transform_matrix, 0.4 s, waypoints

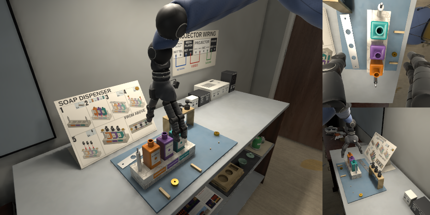R 626 255 1013, -2 0 -100, -99 -14 2, 152, tips 0 -89 178, 15 88 179, -15 84 180. Base. Camera 165 552 1341, 77 -48 -42, -54 -84 -3
matrix: 0.141 -0.990 -0.021 0.626 -0.990 -0.141 -0.004 0.255 0.001 0.022 -1.000 1.013; gripper: 0.152; thumb: 0.000 -0.089 0.178; index: 0.015 0.088 0.179; middle: -0.015 0.084 0.180
base: 0.000 0.000 0.000

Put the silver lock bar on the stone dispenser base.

matrix: 0.141 -0.990 -0.021 0.627 -0.990 -0.141 -0.004 0.255 0.001 0.022 -1.000 1.015; gripper: 0.146; thumb: 0.000 -0.083 0.177; index: 0.015 0.081 0.178; middle: -0.015 0.080 0.178
